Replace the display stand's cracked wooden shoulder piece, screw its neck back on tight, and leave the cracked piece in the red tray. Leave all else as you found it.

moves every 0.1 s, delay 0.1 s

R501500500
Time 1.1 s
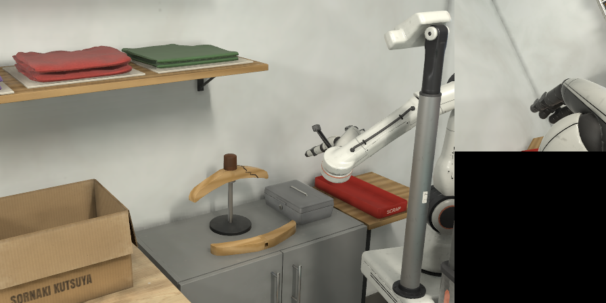C519 R585648703470534589585468541137t521485675i530648677m506649678r482650673l460647646e668591640

B498504500
B494515500
B488529500
B483540500
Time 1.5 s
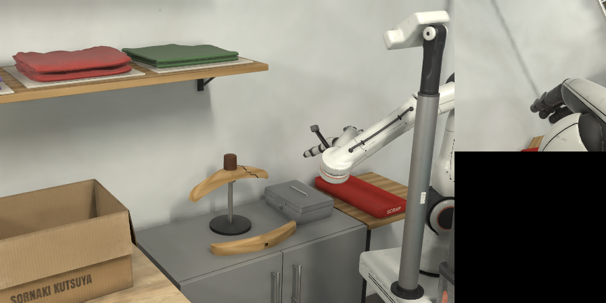C519 R580648700470535589585468542137t521485675i530648677m506649678r482650673l460647646e662591636

B479548501
R500499500 B478551501
B479549500
B482543500
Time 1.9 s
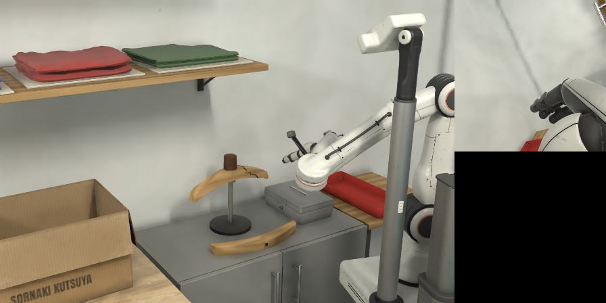C519 R560648685470534589585468541137t521484675i530648677m506649678r482650673l460647646e643591622

B486533500
B491519500
hold
hold
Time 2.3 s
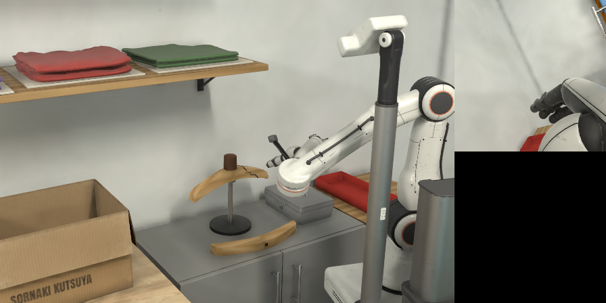C519 R552648679470534589585468541137t521484675i530648677m506649678r482650673l460647646e635591616

hold
hold
hold
hold
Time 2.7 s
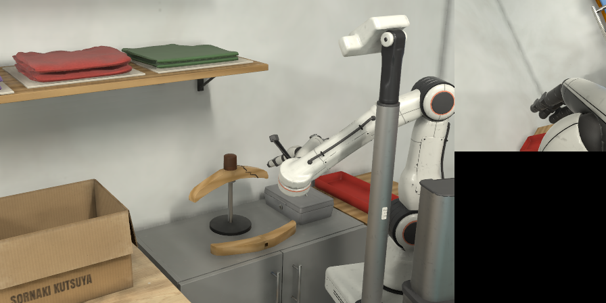C519 R552648679470534589585468541137t521484675i530648677m506649678r482650673l460647646e635591616

hold
R498501506498498497500t500504501i500496501m500496500r500496500l500497502
R494502513496495493500t500510501i500490501m500490500r500490500l500493504
R488503523493491487500t500511501i500488501m500488500r500488500l500492504
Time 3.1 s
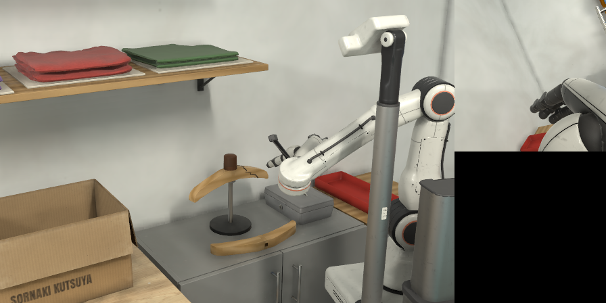C519 R550649682469538587582465545133t521489676i530643678m506645678r482645673l460644648e636591616

R482505532489487482500t500513500i500489500m500488500r500488500l501492504
R479507538487485479500t500512500i500489500m500488500r500488500l501492503
R477507540487483477500t500512500i500489500m500488500r500488500l500494503
R476508541487481477500t500513500i500489500m500488500r500488500l500493503
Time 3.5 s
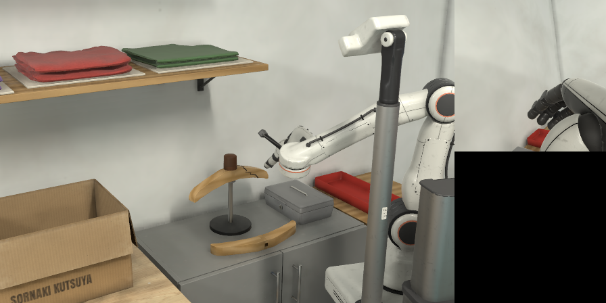C519 R541653697467563571556453568101t521505677i530627678m506628678r482628673l461633652e641592613

R477508541488481478500t500512500i500489500m500488500r500488500l500491503
R476508542489480479500t500499500i500501500m500499500r500495500l500491502
R475509542489479479500t500508500i500496500m500498500r500495500l500491501
R476511543491479480500t500501500i500498500m500497500r500498500l500499500
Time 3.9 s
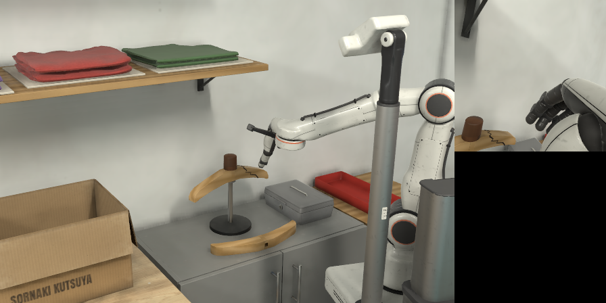C519 R530659715475585547516456588087t521513677i530621678m506621678r482618673l461622655e634591611

R476512544492478482500t500503500r500497500l500496500
R477512543494478484500t500502500i500496500m500495500r500498500
R478511540496479487500t501513499i500494499m500498499
R484508531499484491500t500502500i500497500m500498500
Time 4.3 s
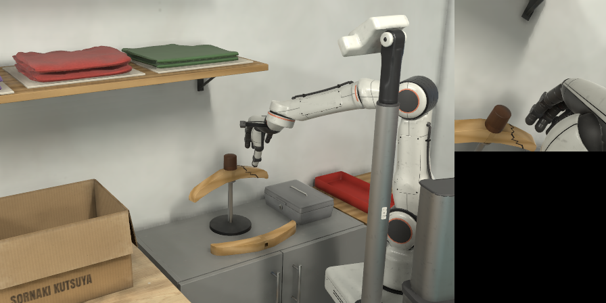C519 R520666732486595530476468592073t522520677i530614678m506615678r482615673l461618655e619591620

R490505522500489495500
R496501511501494498500
hold
R501498500
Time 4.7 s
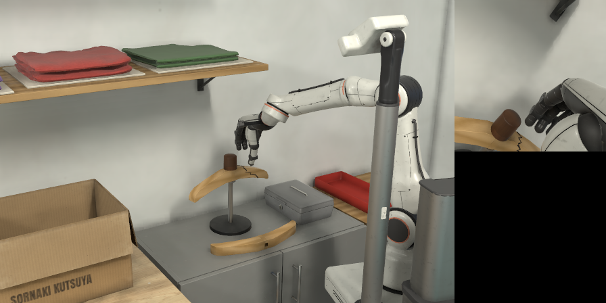C519 R517668738489595528465470589074t521519677i530614678m506614678r482615673l461618655e615592625

hold
hold
hold
R502499499
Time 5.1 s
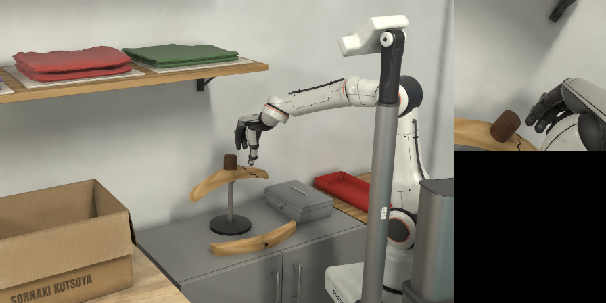C519 R517668738488595529465469588074t521519677i530614678m506614678r482615673l461618655e615592625

R503498499
R503498499
hold
hold
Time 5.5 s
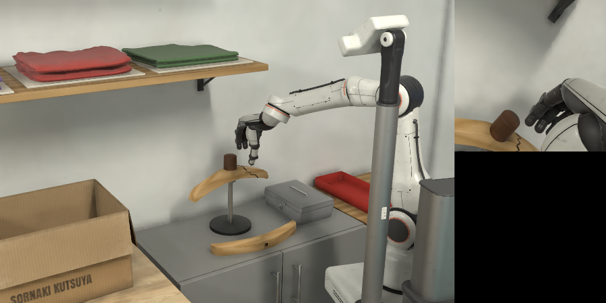C519 R517667738488595529465469588074t521519677i530614678m506614678r482615673l461618655e616592625

R496499504498501499500t500501500i500498500m500498500r500498500
R490498510495504498500t500504500i500495500m500495500r500495500l500497500
R482498519492507498500i500495500m500495500r500495500
R476497525490510497500t500504500r500496500l500497500
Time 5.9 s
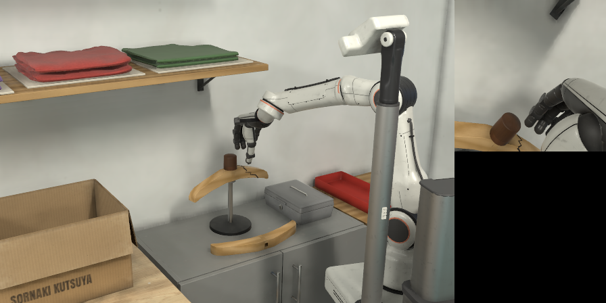C519 R513667742492597522470476592067t521522677i530610678m506610678r482611673l461615655e608594631

R475499525489512497500t500503500i500498500l500496500
R476501522489513497500t500499500l500501500
R483506517491518498500t500502500i500498500m500499500l500498500
R491513511493524500500t500501500i500500499
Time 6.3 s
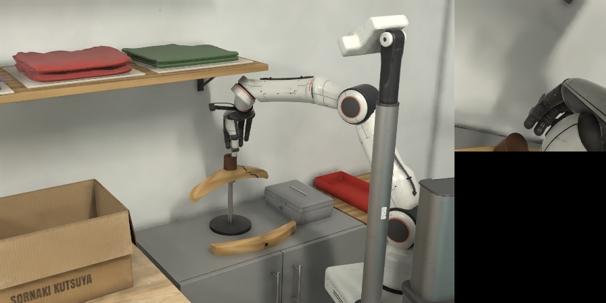C519 R503669751500600505491495599064t521523677i530608678m506608678r482609673l461614656e590605647

R496517506496529500500
R499518503498532500500i500501500
R500516501499532499500
R502511501500530499500
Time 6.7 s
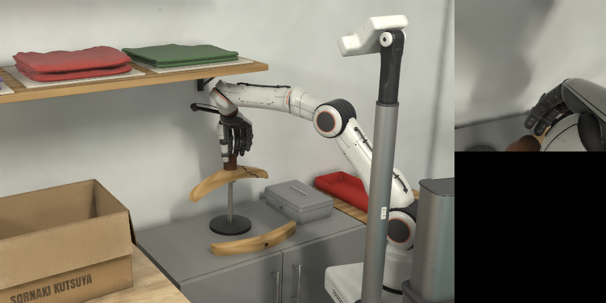C519 R502677753499600500537501593062t522525677i530608678m506608678r482609673l461612655e576618656

R501507500500525499500
R501504500500518499500
R502501500500510499500
R503499500500504499500
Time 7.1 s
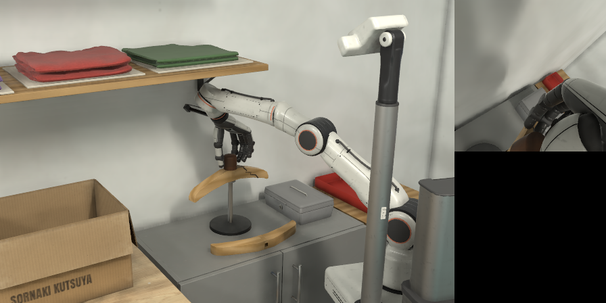C519 R502680753499600499562501579062t522525677i530608678m506608678r482609673l461612655e566632661

hold
hold
hold
hold
R502497496500498500500t500503500i500496500m500497500r500496500l500498500
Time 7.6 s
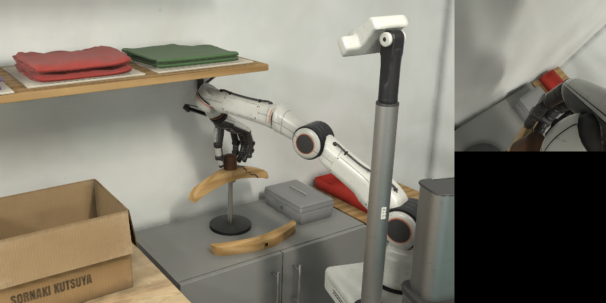C519 R502680753500600499562500578062t522525677i530608678m506608678r482609673l461612655e566634662

R501495493500497500500t500509500i500491500m500491500r500491500l500493500
R501495494501497500500t500512500i500488500m500488500r500488500l500490500
R501499497500497500500t500511500i500494500m500490500r500490500l500489500
R502500499500497501500t500504500i500494500m500501500l500496500
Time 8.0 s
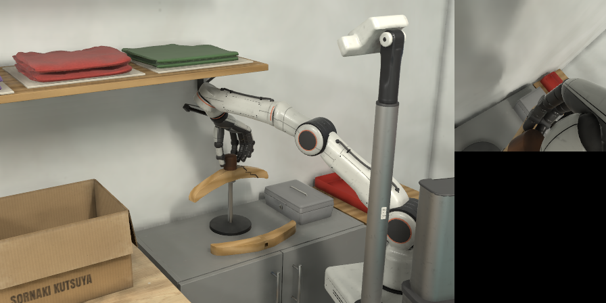C519 R502679752500600500559500581043t522534677i530598678m506599678r482599673l461603655e568629660

R501499499500497501500t500503499i500496499m500498499r500496500l500494500
R501499499500494500500t501513496i500492498m500495498
R502499499500488500500t501523494i500488497m500492498
R502498498500478501500t501524494i499487497m500492498
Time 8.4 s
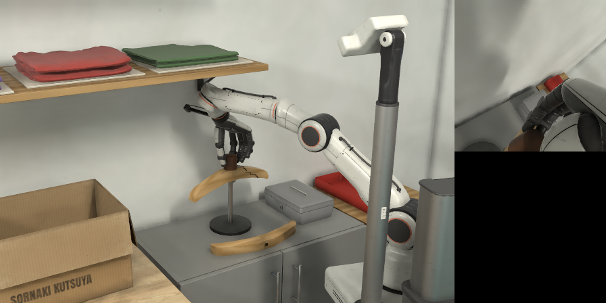C519 R502679752501600499552500585041t522536676i530597678m505598678r482593673l460596655e571624658

R502498498500470501500t501525494i499486497m501491498r500498500l500498500
R503499498500468501500m501490497
R503499498500468502500t500524493i499485496
R503499498500475502500i499486496
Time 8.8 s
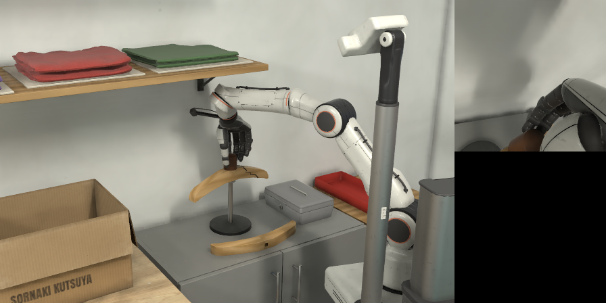C519 R502679751501600499511501599039t523537676i530596678m505598678r482591673l460594656e584610651

R503499499500483502500
R503499499500492501500t499523494m501491498
hold
R503499499500500501500t499524493
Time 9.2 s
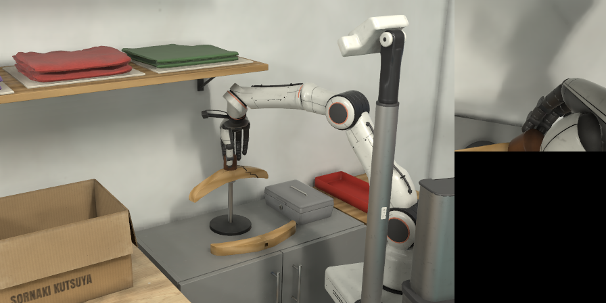C519 R502679751501600500489500599039t523537676i530596678m506598678r482591673l460594656e587607650

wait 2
R503498500t499517496i499489498m500493498
Rt500506499i500496499m500497499
R503497500t500499500i500501500m500501500r500501500l500501500
R503496500t500499500i500501500m500501500r500502500l500502500
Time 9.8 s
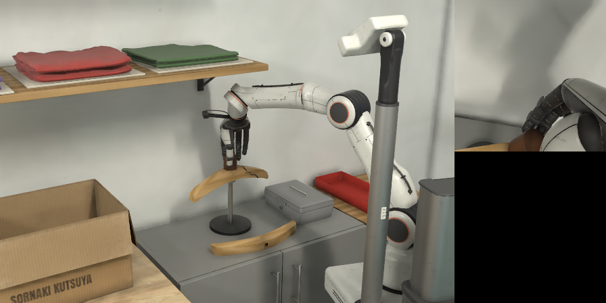C519 R502679751500600500488500599042t523536677i531598678m505599678r482591673l460594656e588607650

R503490504t500499500i500502500m500502500r500503500l500503500
R505486509t500498500i500502500m500502500r500503500l500503500
R507489512t499496500i500505500m500506500r500507500l500507500
R509495513t498494499i500509500m500508500r500514500l500515500
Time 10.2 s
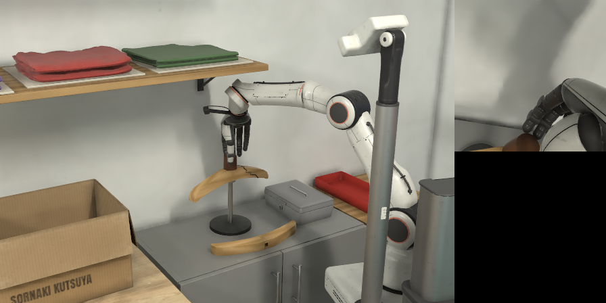C519 R503675754500600499489501599055t524526677i530601678m505602678r482596673l460599656e588608651

R510498511t497497499r500513500
R511498509t497501499i499504500
R509498508t498506499l501502499
R507498509t499508499
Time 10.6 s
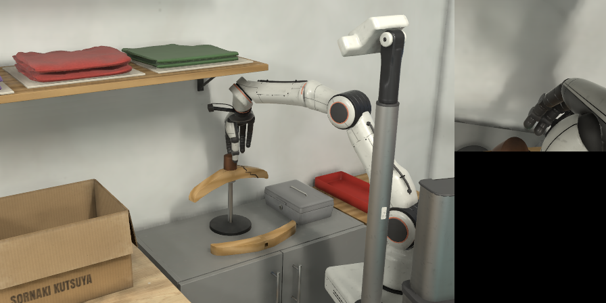C519 R507675758500600499489501599069t520518677i530608678m505609678r482609673l461612655e589608652

R505499510t500509499
R504498511t502510500
R502498511t504510500
R499498510t505510500
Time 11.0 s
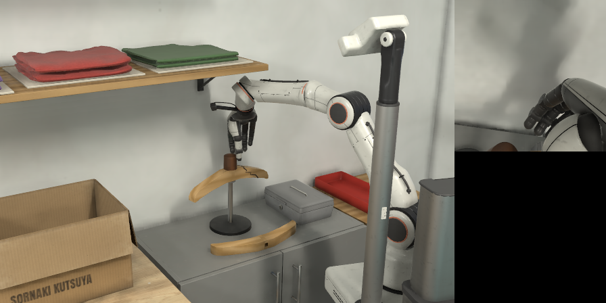C519 R509675762500600499488501599064t517523676i530608678m505609678r482609673l461612655e588610655

R497499509t506508500
R496499509t507506500
R495499508t508503500
R493499507t508500500
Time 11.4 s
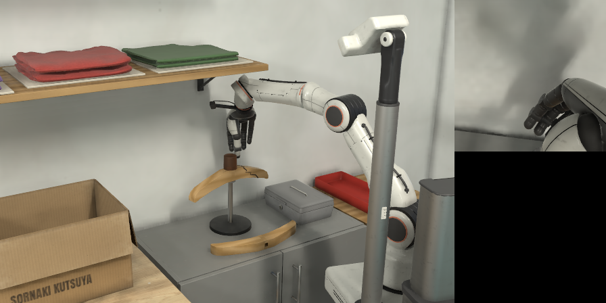C519 R507674767500600499488501599056t519531676i529608678m505609678r482609673l461612655e586613659

R491499505t507498501
R490500503t506495501
R489500501t505494501
R489500499t504492501
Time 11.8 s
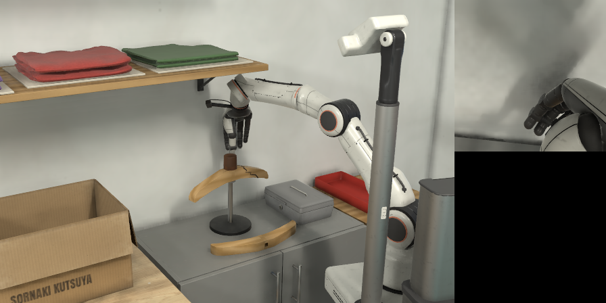C519 R503674769500600499488501599055t523532676i529608678m505609678r482609673l461612655e583617662

R489500497t503491501
R489500495t502490501
R490500493t500489501
R492500491t499489501
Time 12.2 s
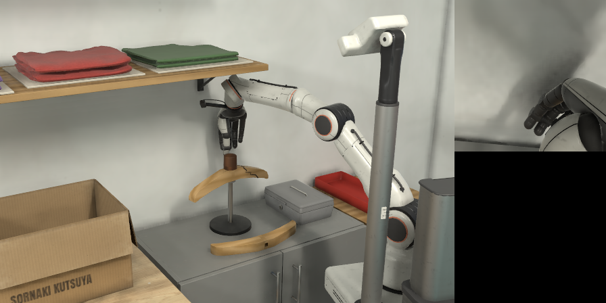C519 R498674768500600500489500599058t526529676i529608678m505609678r482609673l461612655e579620663

R494500489t498489501
R496500488t496488500
R498500487t494488500
R500500488t493490500
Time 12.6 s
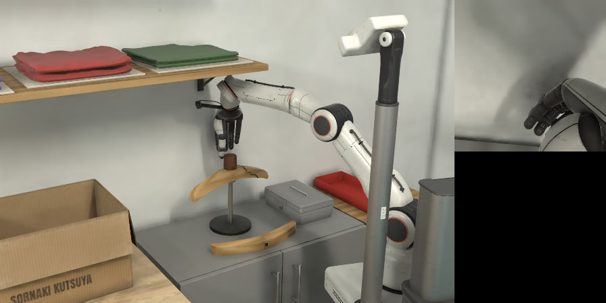C519 R495674764500600500489500599064t527523677i529608678m505609678r482609673l461612655e579619660

R503499488t492493500
R504499489t492496500
R506499490t492498500
R507499490t492501500
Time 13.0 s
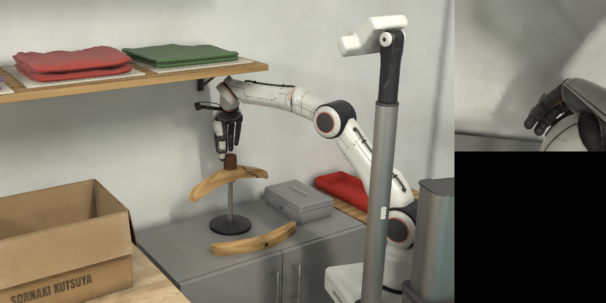C519 R495674759500600500489500599070t524517677i529608678m505609678r482609673l461612655e581615657

R509499491t492503499
R510499492t493505499
R511499494t494506499
R511499496t496507499
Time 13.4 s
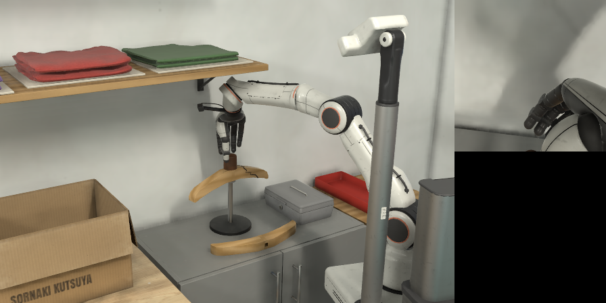C519 R499674756500600500489500599069t519518677i529608678m505609678r482609673l461612655e584611654

R512499498t497508499
R512499500t498509499
R513498502t499510499
R513498503
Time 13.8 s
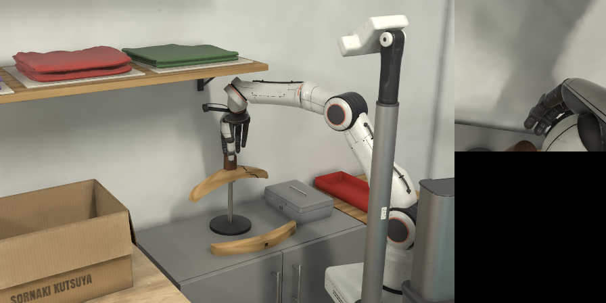C519 R503674755500600499489501599067t518520676i529608678m505609678r482609673l461612655e587609652

R512498505t501511500
R510498507
R508499509t503511500
R506499509t504511499
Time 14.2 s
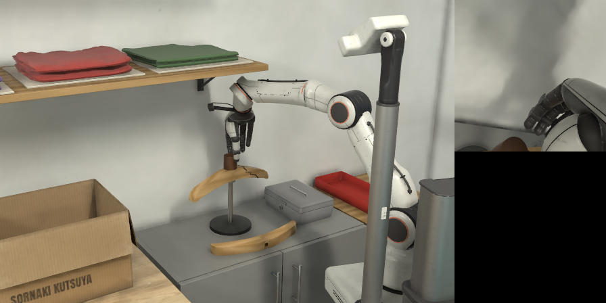C519 R507674758500600499489501599065t516522677i529608678m505609678r482609673l461612655e589608652

R505499510t506511499
R503499511t507511499
R501499511t508509499
R499499510t508507500
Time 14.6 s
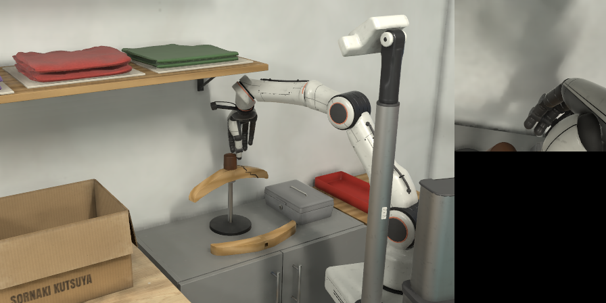C519 R509674763500600499488501599058t517530676i529608678m505609678r482609673l461612655e589610655

R497499509t509504500
R496499508t508501501
R494499507t507497501
R493499507t506495501
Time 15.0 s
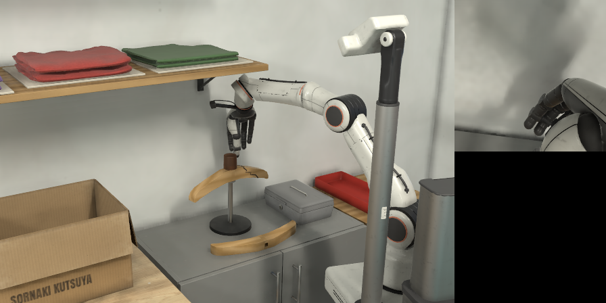C519 R507674767500600499488501599054t521533676i529608678m505609678r482609673l461612655e586613659

R491499505t506494501
R490499503t506493501
R489499501t505491501
R489499499t504490500
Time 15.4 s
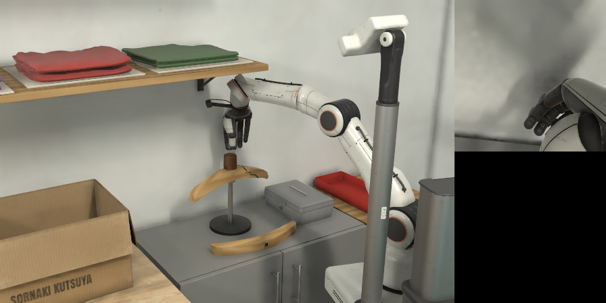C519 R503674769500600500488500599056t524531676i529608678m505609678r482609673l461612655e583617662

R489500497t502490500
R489500494t501489500
R490500492t499488501
R491500490t498488501
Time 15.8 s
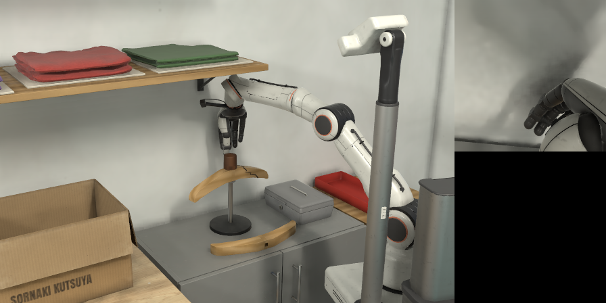C519 R498674768500600500489500599059t527529676i529608678m505609678r482609673l461612655e579620663

R494500489t496488501
R496500488t495488501
R499500488t493488501
R501500488t492490500
